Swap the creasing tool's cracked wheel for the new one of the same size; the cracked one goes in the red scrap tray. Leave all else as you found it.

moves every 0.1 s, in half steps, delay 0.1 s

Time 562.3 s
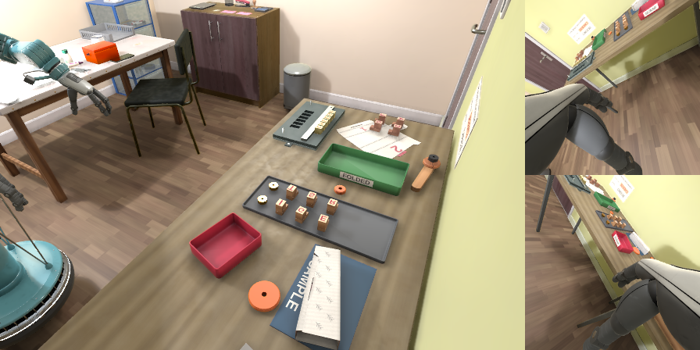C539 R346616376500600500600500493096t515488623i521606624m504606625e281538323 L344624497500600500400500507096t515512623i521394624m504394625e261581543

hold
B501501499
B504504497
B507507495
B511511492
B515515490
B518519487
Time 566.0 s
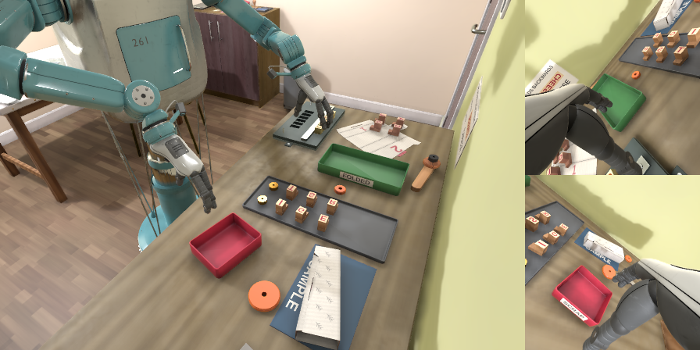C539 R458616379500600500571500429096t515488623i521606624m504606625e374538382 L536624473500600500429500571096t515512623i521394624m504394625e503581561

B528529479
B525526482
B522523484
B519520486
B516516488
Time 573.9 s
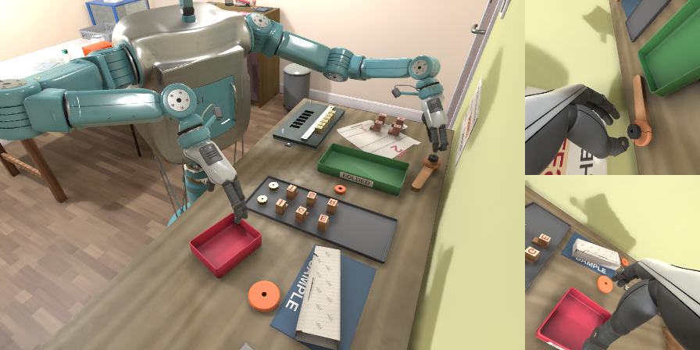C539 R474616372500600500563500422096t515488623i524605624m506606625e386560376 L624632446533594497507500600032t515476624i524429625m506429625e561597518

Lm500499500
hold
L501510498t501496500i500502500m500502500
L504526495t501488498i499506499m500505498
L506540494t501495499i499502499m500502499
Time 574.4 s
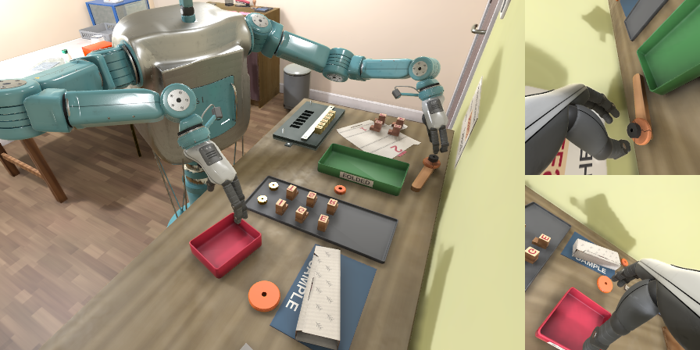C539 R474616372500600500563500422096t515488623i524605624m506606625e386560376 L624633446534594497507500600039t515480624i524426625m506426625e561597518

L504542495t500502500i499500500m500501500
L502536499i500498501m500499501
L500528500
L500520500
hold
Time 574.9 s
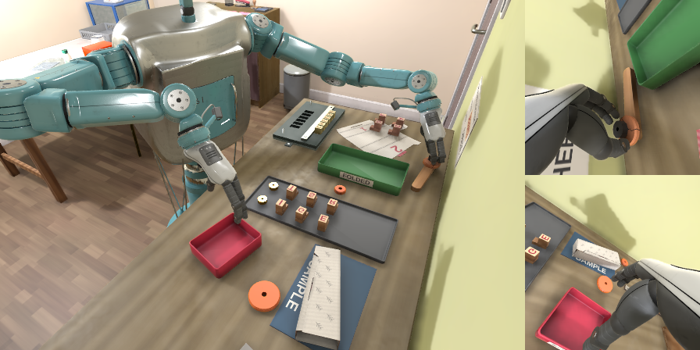C539 R474616372500600500563500422096t515488623i524605624m506606625e386560376 L625642445534594498507500600037t515479624i523427626m506427625e559600516

hold
hold
Lt500494500i500507499m500505500
Lt500489500i500512499m500511500
Lt500496500i500503500m500502500
Lt501486497i499506499m500506498
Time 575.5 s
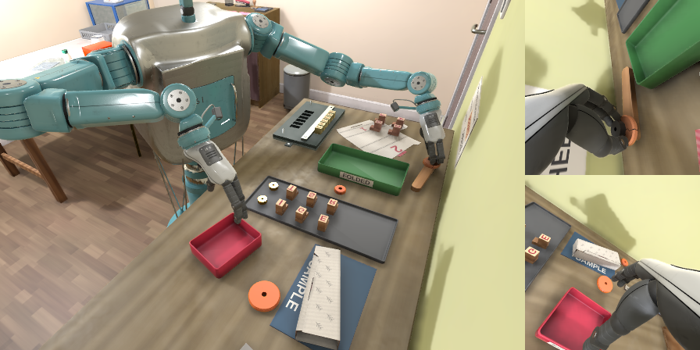C539 R474616372500600500563500422096t515488623i524605624m506606625e386560376 L625643445534594497507500600023t515473624i524435625m506434625e559600516

Lt502476491i499510496m500509495
Lt503470488i498515495m499514494
Lt503473489i498515495
Lt503472489i498517495m499514495
hold
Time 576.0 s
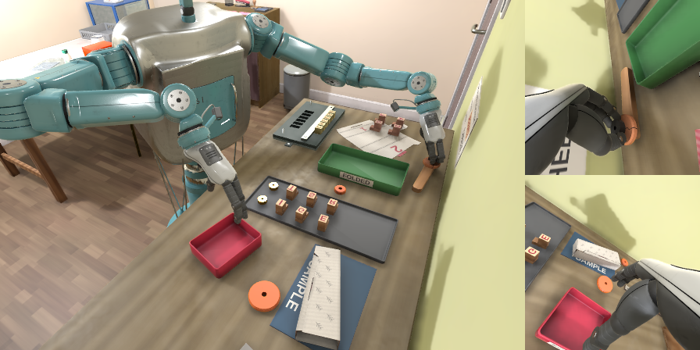C539 R474616372500600500563500422096t515488623i524605624m506606625e386560376 L625643445534594497507500600019t515468623i523434625m505435624e559600516

hold
Lt503472488
hold
L500494500
L500482500
L500466500
L500454500
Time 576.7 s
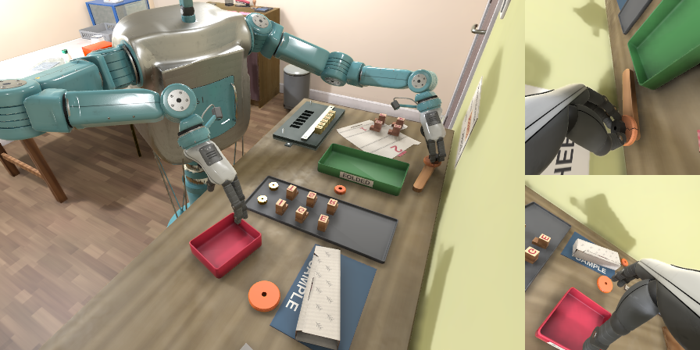C539 R474616372500600500563500422096t515488623i524605624m506606625e386560376 L625640445534594497507500600018t515468623i524435625m505435625e559600516

L500460500
L500478500i496518494
hold
hold
hold
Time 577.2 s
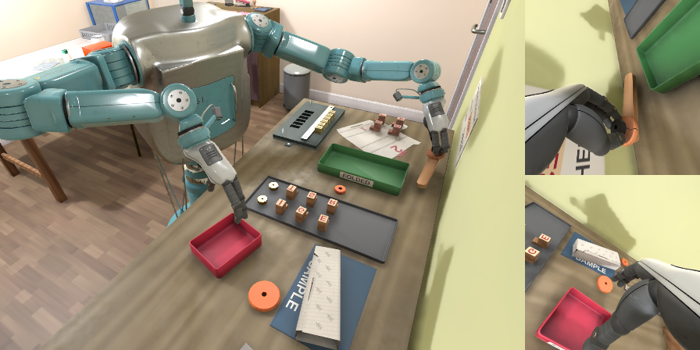C539 R474616372500600500563500422096t515488623i524605624m506606625e386560376 L625634445534594498507500600017t514468623i523434626m505436624e560597516

hold
L490482499
L476462495
L450450491500502500500
L425454486500504500500
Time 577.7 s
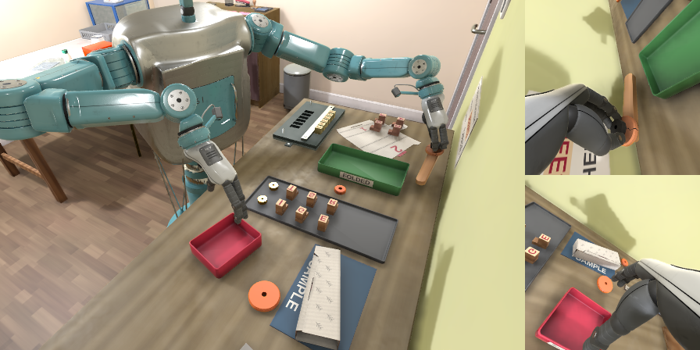C539 R474616372500600500563500422096t515488623i524605624m506606625e386560376 L622629445534594498507500600017t514468623i523434626m505436624e561597518

L407470484500512500500
L396488483500520500500
L393498482499526502500t505474489i498519493m501512495
L393500482499528502500
L394500483499530502500
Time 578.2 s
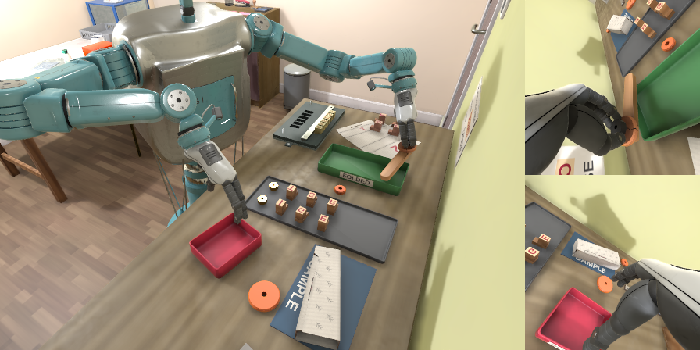C539 R474616372500600500563500422096t515488623i524605624m506606625e386560376 L596624440534594492522500598017t515468623i524434626m506436624e559601527

L394500483499534502500
L393502482499534502500
L393500482499534502500
L394500483501534502500
L397500481502534501500
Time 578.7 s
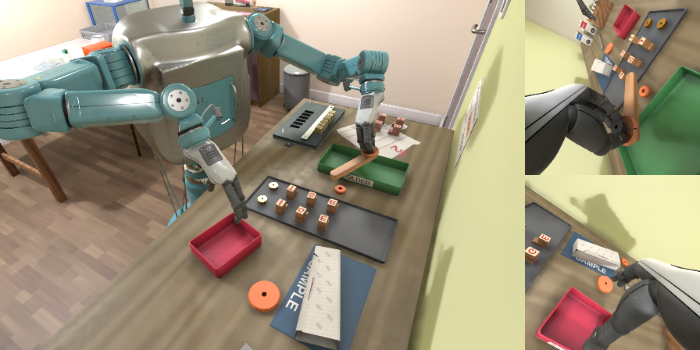C539 R474616372500600500563500422096t515488623i524605624m506606625e386560376 L568624436530594483549500587017t515468623i525435625m506436624e558605528

L395500481500532500500
L394500483499530502500
L396500483499530502500
L403498483499526502500
L419498486499520502500
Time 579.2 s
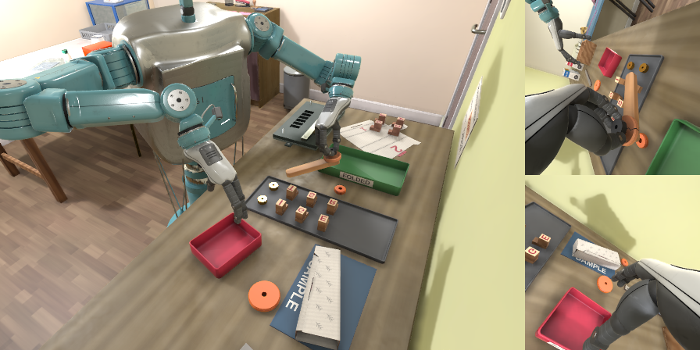C539 R474616372500600500563500422096t515488623i524605624m506606625e386560376 L541624431524594475572500570017t515468623i525435625m506436624e555609521

L440500490500514500500
L468500495
Lt505473489i496519492m499511495
L500500500499500502500
hold
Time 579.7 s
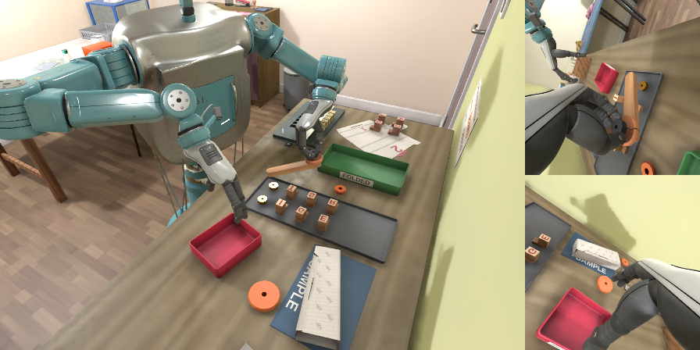C539 R474616372500600500563500422096t515488623i524605624m506606625e386560376 L530624429522594473577500564017t515468623i524435625m506437624e554611516

hold
hold
B500499501
B499495507
B497488518
B495479531
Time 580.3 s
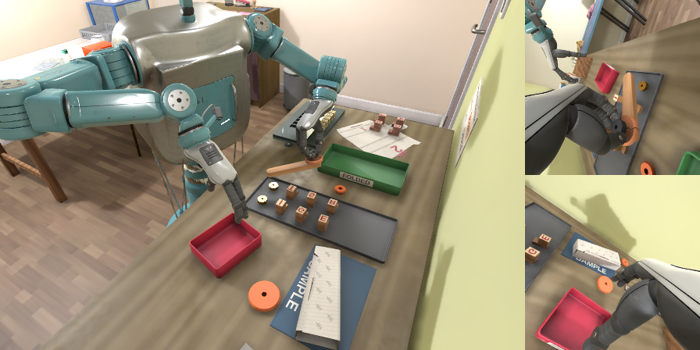C539 R474616372500600500564500423096t515488623i524605624m506606625e387560376 L530624429522594473577500564017t515468623i524435625m505437624e553611517

L498498499 B493470544
B492463554
B492457563
B492453569
B491451573
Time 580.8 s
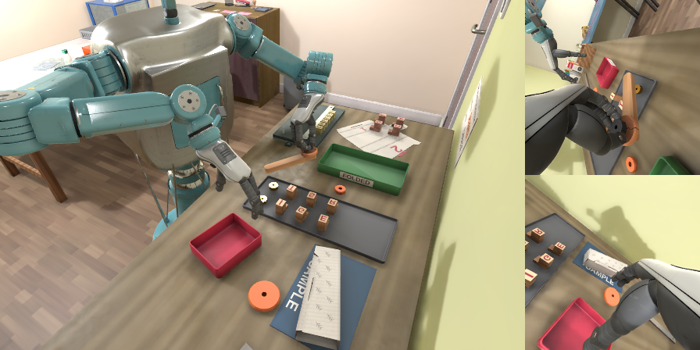C539 R482616374500600500576500435096t515488623i524605624m506606625e395560362 L527624440526594478564500577017t515468623i524435625m505437624e534611530

B491450575
B491450574
B492452571
B492456565
B493461558
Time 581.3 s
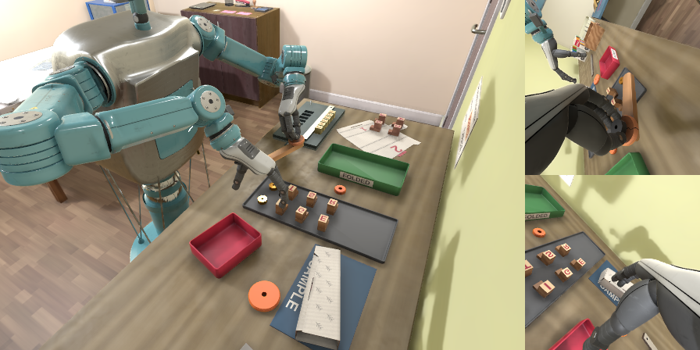C539 R493616379500600500591500459096t515488623i524605624m506606625e413560343 L519624455532594486541500591017t515468623i524435625m505437624e501611543

B494468548
B495476536
B496484524
Li497520492m501510496 B498493511
hold
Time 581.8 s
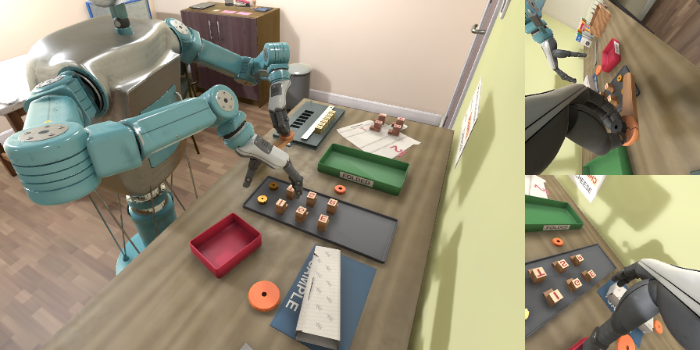C539 R500616383500600500597500474096t515488623i524605624m506606625e427560335 L512624462533594491525500597017t515468623i524435625m505437624e480611546

hold
B500500501
hold
hold
hold
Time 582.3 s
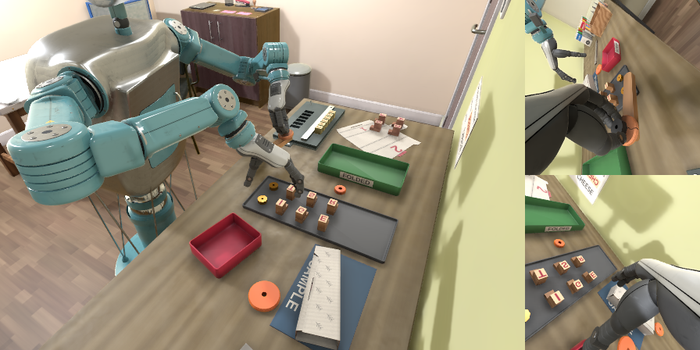C539 R500616383500600500597500475096t515488623i524605624m506606625e427560335 L512624462533594492524500597017t516468623i524435625m507437624e479611546

L499518502500502500500
L501536502500504500500
L501554504500506500500
L501558504500508500500
L501550504500506500500
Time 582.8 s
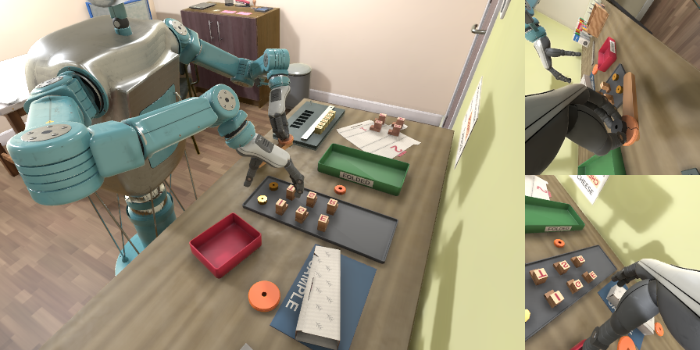C539 R500616383500600500597500475096t515488623i524605624m506606625e427560335 L512630463533594491527500596017t516468623i524435625m507437624e477613548

L501536504500504500500
L501526502
L499520502
L500518500
L501518502t503479493i497515495m499507498
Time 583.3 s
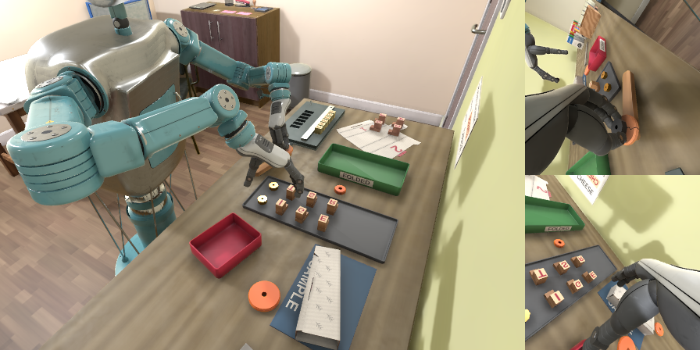C539 R500616383500600500597500475096t515488623i524605624m506606625e427560335 L512640464533594490530500595017t516468623i524435625m507437624e473616549

L500512500t501493498i499505499m500502499
L500504500t499500500i500499500m500499500
Lt500500499i500498500m501498500
Lt500501500i500498500m500498500
Lt500501500i500498500m500498500
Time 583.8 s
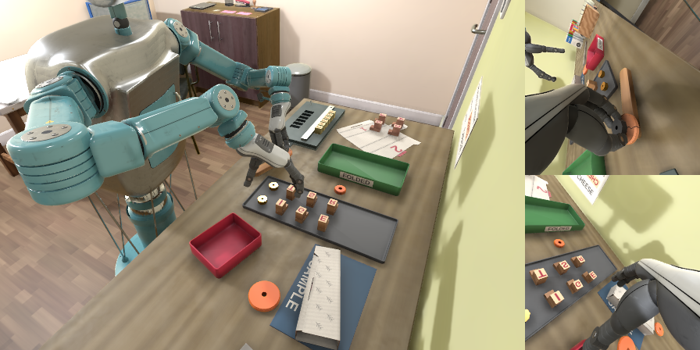C539 R500616383500600500597500475096t515488623i524605624m506606625e427560335 L512643464533594490530500595021t516471624i524433625m507435624e472617549

Lt500507500i500495500m500494500
Lt499509500i500492500m500491500
Li500495500m500493500
Lm500496500
Lm500499501
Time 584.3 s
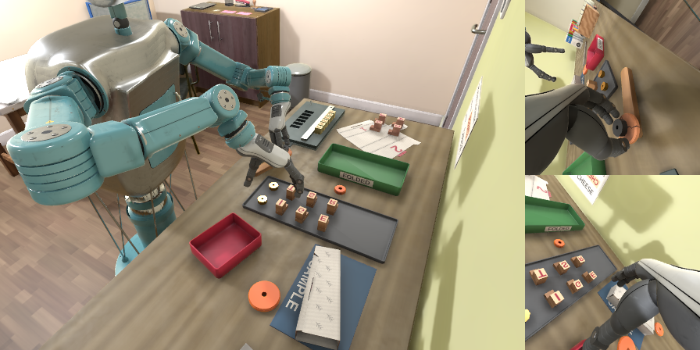C539 R500616383500600500597500475096t515488623i524605624m506606625e427560335 L512642464533594490530500595038t515479624i524426625m507427624e472617549

hold
hold
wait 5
R497504518500496500500t500505501i500492501m500494500 L501500498503510509500t500498500m500501500
R491508535500492500500t500510501i500486501m500489500 L502500499507520519500t501490499i499504500m500505499
R490512545500488500500t500511501i500486501m500488500 L502500499508524523500t500497500i500501500m500502499
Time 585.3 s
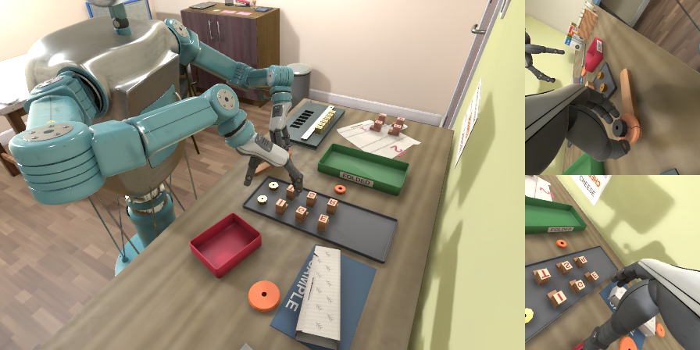C539 R499616386500600500597500477096t515491624i524600625m506603625e428560335 L512642464528595490535500594038t515480624i524426625m507426625e473616548

R489514549500486500500t500513500i500489500m500488500 L502500499510524522500t500502500m500499500
R489514551500484500500t500512500i500489500m500488500 L501500498512524522500t500505501m500498501
R489512551500482500500t500512500i500490500m501488500 L502502499513524521500
R489512551500482500500t500513500i500489500m501488500 L502502499513524521500
R489512551500482500500t500511500i500488500m500488500 L501500498513524519500
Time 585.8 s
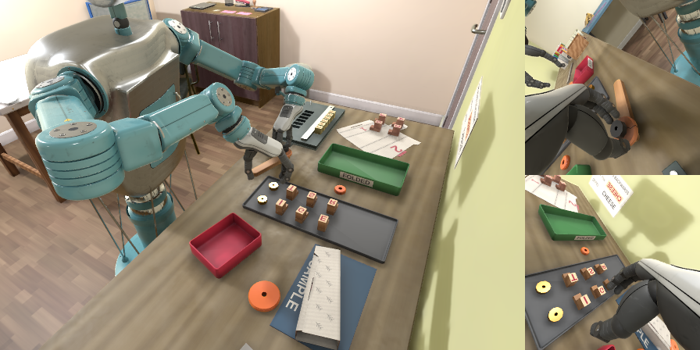C539 R497619399500600500600500490058t515510624i524581626m506584625e433561338 L512643463507600495554500584038t515480624i524427625m507427626e481612539

R489514551502482501500t500510500i500488500m500488500 L501498498509526511500
R489514551502482501500t500509500i500487500m500488500 L500500500503530505500
R489512551500482500500t500510500i500494500m500489500 L500500500500538500500
R491512552500480500500t500510500i500495500m500495500e525498522 L500500500500544500500
R489514551500480500500t500503499i500496499m500497499 L500500500500546500500e520470468
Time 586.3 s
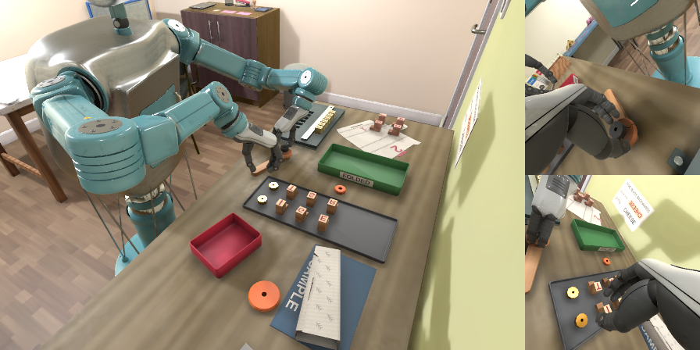C539 R494623412500600500600500507026t515525625i524565626m507566626e440563343 L512643463500600500576500565038t515480624i524427625m507427626e487608529

R489514551500480500500t502518494i499489496m499490496 L500500500500546500500e525460474
R489514551500480500500t500501500i500499500m500499500 L500500500500546500500e525458474
R489512551500482500500t501514496i499494498m500494498 L500500500501546498500e523456473
R489512551502482501500t499493503i501505502m500504502 L500500500501546498500e519458470
R489514551502482501500t499495502m500503501 L500500500500548500500e516458467
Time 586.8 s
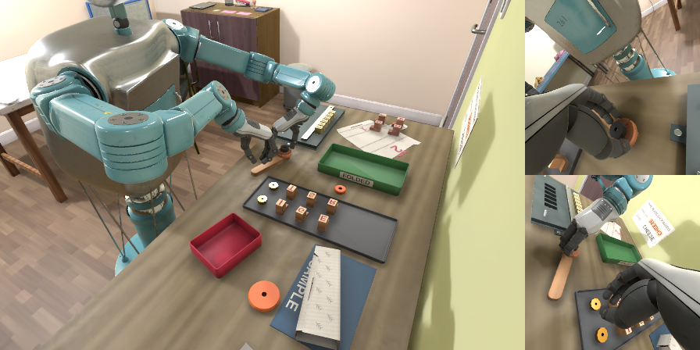C539 R491626426500600499597500524006t516538622i523558624m506560624e447564349 L512643463500600500596500528038t515480624i524427625m507427626e492598521

R489514551500482500500 L500500500500548500500e512460466
R489514551500484500500 L501500498500546500500e510462467
R489516549500484500500i500501500 L500498500500540500500e507468471
R490520547500486500500 L500500500500532500500e505474476
R493524538500488500500 L500500500500520500500
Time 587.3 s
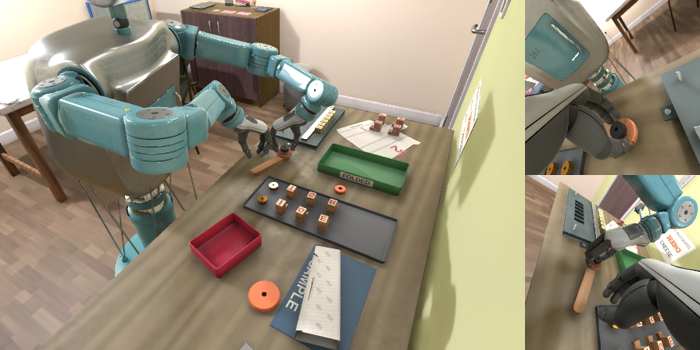C539 R488630439500600499592500539018t515530625i524563625m506564625e453566357 L512643463500600500599500488038t515480624i524427625m507427626e495589513

R494530527502492499500
R497532516
R498532508500498500500
R499530504
R499526502
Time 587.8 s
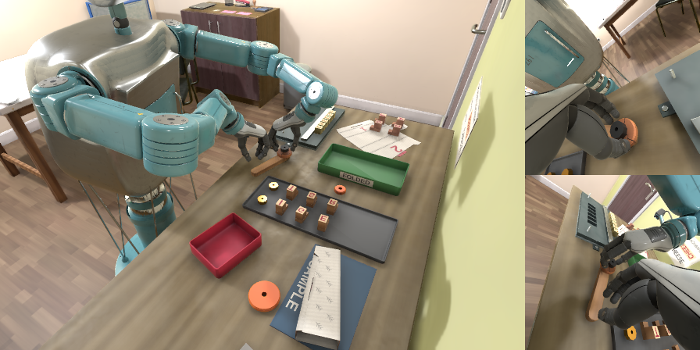C539 R487638444500600500590500544018t515530625i524563625m506564625e456572362 L512643463500600500598500482038t515480624i524427625m507427626e495587511

R500516500
hold
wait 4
R501500498
hold
R501500498
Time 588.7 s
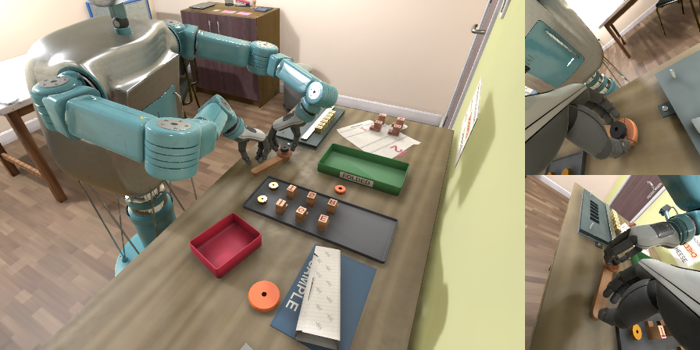C539 R487641444500600500590500544018t515530625i524563625m506564625e457574362 L512643463500600500598500482038t515480624i524427625m507427626e495587511

hold
hold
R500504500
R500522500
R498540499
R499544498
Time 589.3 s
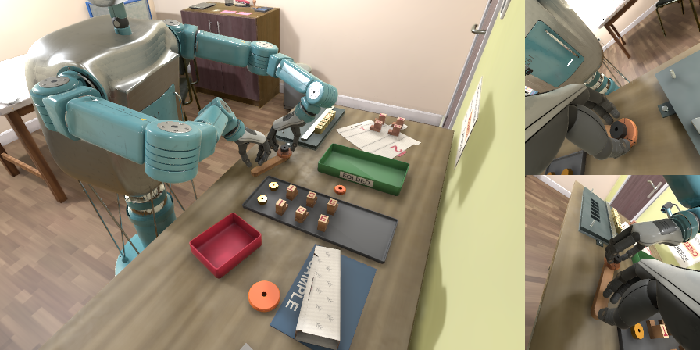C539 R487644444500600500590500544018t515530625i524563625m506564625e456576362 L512643463500600500598500482038t515480624i524427625m507427626e495587511

R499538498
R499530498
R495526496i500503501
R495524494i500505502m500502502
hold
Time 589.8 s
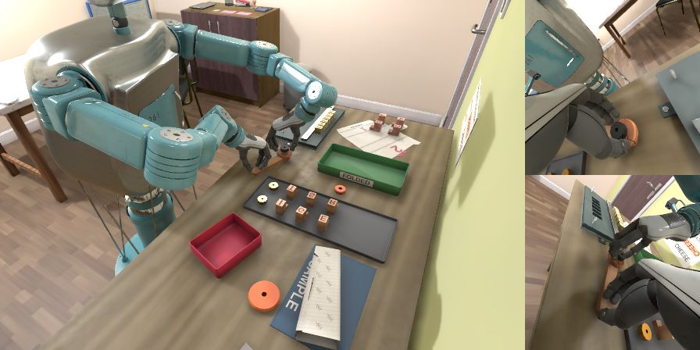C539 R488647444502600501590498544016t515530625i523560624m506562624e456580362 L511643464500600500598500482038t515480624i524427625m507427626e495587511

Ri501506502m501503502
Rm501503502
Ri501507503m501504503
Ri501508503 Lt500494500i500505500m500506500
R495522494i501509503 L502500499500498500500t500488500i500510500m500512500
R495520494m501505503 L502502499i500511500m500508500e503490503
R495518496i501510503 L502502499500496500500t500501500i500505500m500506500e503486503
R497516497 L500502500t500498499i499500500m500501499e501490502
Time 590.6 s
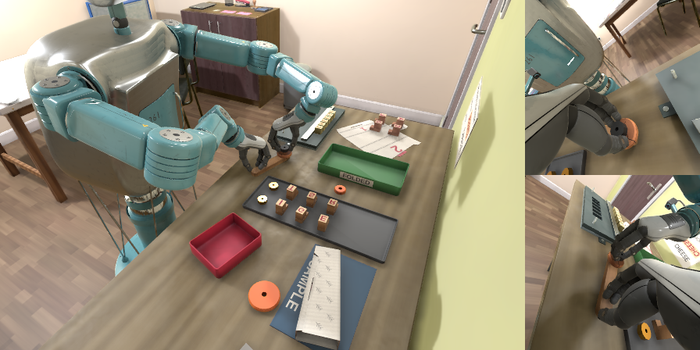C539 R487647444502600501590498544017t515530625i524561625m506562625e456579362 L512643463500600500599500483023t515473625i524435625m507436626e496586511

Ri501510502 L500502500500498500500t501486496i499504498m499507497
R499516498 L502502501500492500500t502473491i498510496m499512494
L501502498500484500500t503465486i498515495m499516493
L500502500500474500500t504467487
R499514498m500504501 L500502500499464502500
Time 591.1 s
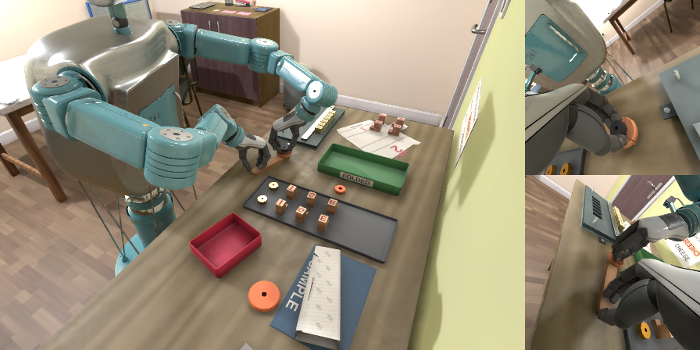C539 R487647444502600501590498544019t515530625i524564626m507563626e456579362 L512643463500600500600500490018t514471624i524437624m506438625e496585512

L500500500499456502500
Rm500503501 L501502498500448500500t508468487
L501502498500440500500
Ri501506501 L500502500500432500500
L500502500500418500500
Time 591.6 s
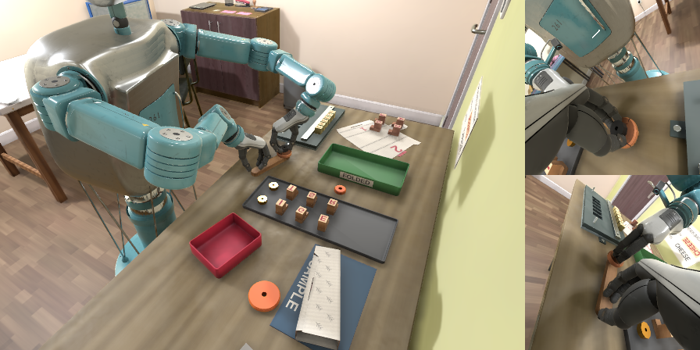C539 R487647444501600501590498544020t515530625i524565626m507564626e456579362 L512643463500600500595500531018t514471624i524438625m507439625e495587523

Ri501505501m500502501 L500502500500402500500
L499502502500392500500t504469487i498513495m499512494e471500602
L499502502498388501500t503470488
Ri501505501 L500502500498392501500i498512496
R499516498i501504501 L500504500498402499500e476480558
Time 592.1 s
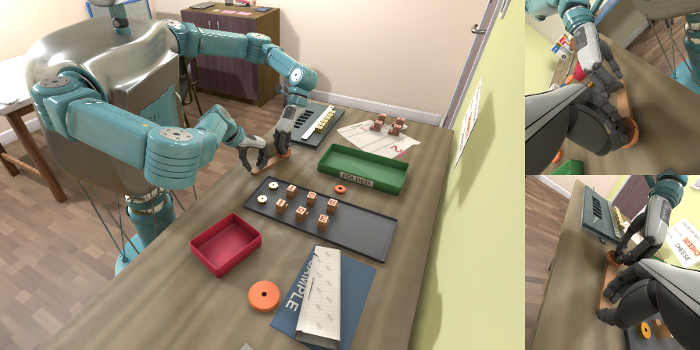C539 R487647444501600501590498544019t515530625i524565626m507564625e456579362 L512643463500600501537499593018t516471624i524437625m506440624e489588546

Rm500502501 L498504499500410500500e482490540
L497504497500412500500i498513495e478528523
Ri500504501m500502501 L497504497500410500500e475564507
L499504498500402500500e481574488
L501504498500392500500t505469487m499513494
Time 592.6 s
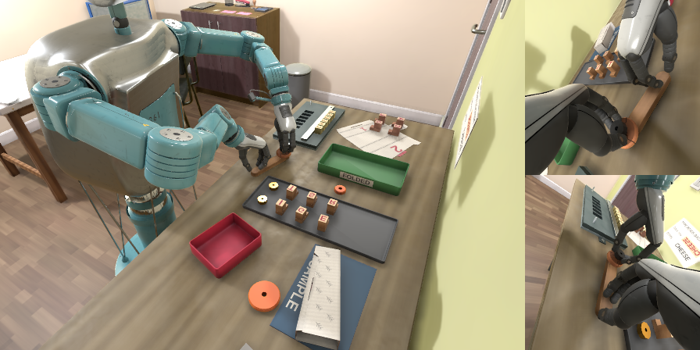C539 R487647444501600501590498544019t515530625i524564625m506563625e456579362 L512643464499600501455499589018t515471624i524438625m506439625e483592555

Ri501504501m500502501 L501502496501396498500t502484495i499507498m500507497
L501502496501408498500t500501500i500501500m500501500
L501502496501434498500i500499500m500499500
L499502498501468498500t500501500i500498500m500499500
Lt501501500i500497500m500498500
